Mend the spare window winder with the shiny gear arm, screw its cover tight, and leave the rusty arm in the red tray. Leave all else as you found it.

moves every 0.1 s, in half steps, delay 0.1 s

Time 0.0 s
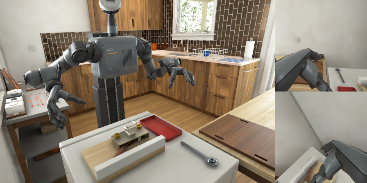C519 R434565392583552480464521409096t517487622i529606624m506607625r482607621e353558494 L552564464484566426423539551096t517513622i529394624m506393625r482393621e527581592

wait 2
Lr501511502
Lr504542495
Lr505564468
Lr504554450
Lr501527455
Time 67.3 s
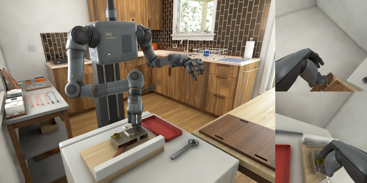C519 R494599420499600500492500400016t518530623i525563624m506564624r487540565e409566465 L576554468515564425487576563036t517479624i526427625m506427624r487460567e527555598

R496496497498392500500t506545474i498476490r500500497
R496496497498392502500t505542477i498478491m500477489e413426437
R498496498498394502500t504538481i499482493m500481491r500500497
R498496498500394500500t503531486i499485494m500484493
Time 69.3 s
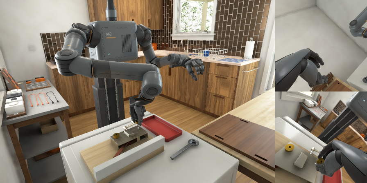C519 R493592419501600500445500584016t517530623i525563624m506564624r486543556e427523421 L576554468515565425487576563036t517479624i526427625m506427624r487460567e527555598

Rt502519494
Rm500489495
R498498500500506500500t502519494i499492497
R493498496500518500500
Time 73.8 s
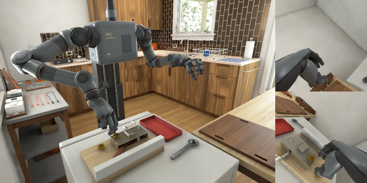C519 R463591401500600500563500423036t517520623i526573624m506573625r487541566e363525450 L575554468515565425487576563036t517479624i526427625m506427624r487460567e527555598

R526510514500518500500
R511510506
hold
hold
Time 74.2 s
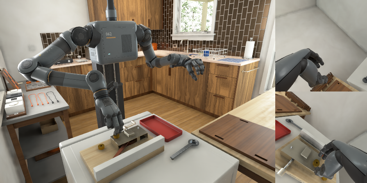C519 R468593404500600500554500416036t517520623i526573624m506573625r487540566e368534450 L576554468515565425487576563036t517479624i526427625m506427624r487460567e527555598

hold
hold
R502508500
R504518499
R507526497
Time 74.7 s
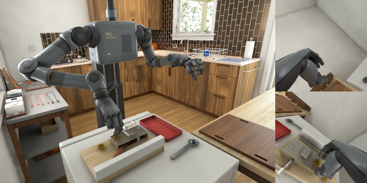C519 R469594404500600500554500416036t517520623i526573624m506573625r487540566e369535450 L576554468515565425487576563036t517479624i526427625m506427624r487460567e527555598

R507530497
R504528499
R502520500
R500512500
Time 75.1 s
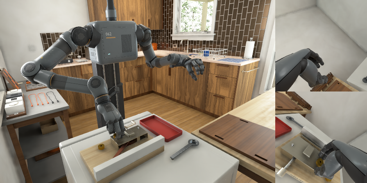C519 R470600404500600500555500416036t517520623i526573624m506573625r487540566e371539451 L576554468515565425487576563036t517479624i526427625m506427624r487460567e527555598

hold
hold
hold
R498502500502498500500t500503500i500499500m500498500
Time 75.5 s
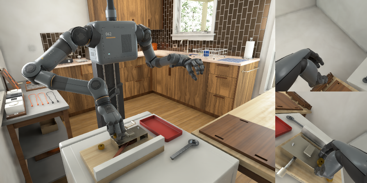C519 R470600403500600499555499416035t517520623i526572624m506572624r487540566e371539451 L575554468515564425487576563036t517479624i526427625m506427624r487460567e527555598

R498500500502494500500t500508500i499493500m500492500
R498498500500492500500t500509499i500497500m500496500
R500496500500492500500t502529491i499486497m500487496r500500498
R500496498500492500500t505545478i498479492m500481490r500500497
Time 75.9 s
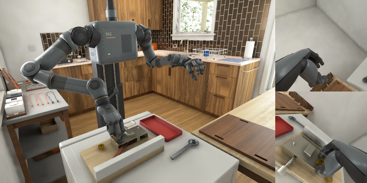C519 R470600404500600500558500419026t517525624i525568624m506567624r487540566e370538451 L576554468515565425487576563036t517479624i526427625m506427624r487460567e527555598

R501496496500492500500t507548473i498477491m500478489
R501496494498492500500r500500497
R501496496498486500500t507550471i498475491m500476489r500500497
R501496496498452500500
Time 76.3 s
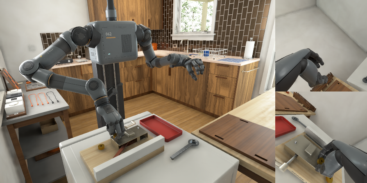C519 R469600404500600501563501422021t518528623i525564623m506566623r487540563e369536450 L576554468515565425487576563036t517479624i526427625m506427624r487460567e527555598

R500496498498424500500t506547474i498479492m500477490r500500497
R497496495496446499500t500503500i500503502m500497501r500500502
R498500498500508500500t500503500i501511504m500495501r500500506
Rt498491503i501513505m500496500
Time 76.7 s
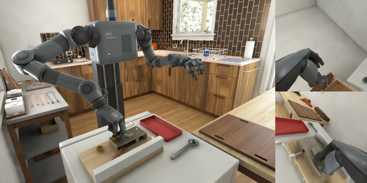C519 R470600404499600500586501448006t519538621i524554622m506566625r487540561e368524443 L576554468515564425487576563036t517479624i526427625m506427624r487460567e527555598

R499504504t498493502m500495499
Rt499497501m500494499
Rt500499500m500493499
Rm500493498
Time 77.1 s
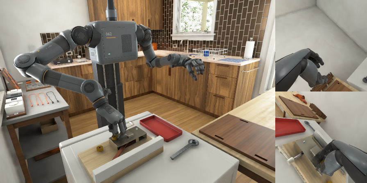C519 R470600404500600501581501441018t517530624i525564625m506565626r487540567e368528445 L576554468515565425487576563036t517479624i526427625m506427624r487460567e527555598

Rt500499500i500501500m500494498
R495504505500498500500t500494500i501506500m500501498
R495502505t500490500i501509500m500505498
R495500503500498500500t500490500m500506498
R498498502t500494500m500505499
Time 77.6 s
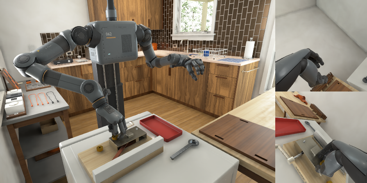C519 R470600404500600501581501442030t517523624i526570625m506569624r487540567e368527446 L576554468515565425487576563036t517479624i526427625m506427624r487460567e527555598

R500496500t500499500m500504499
R500498498500502500500m500502501
R501498496500504500500
R497500495500506500500
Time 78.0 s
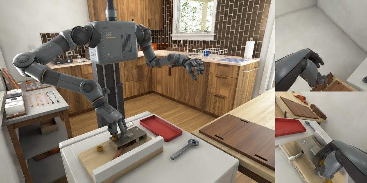C519 R470600404500600501581501441036t517520624i526573625m506574624r487540567e368527446 L576554468515565425487576563036t517479624i526427625m506427624r487460567e527555598

R495500493500512500500
R494500491500520500500
R494500491500526500500
R493500492500532500500
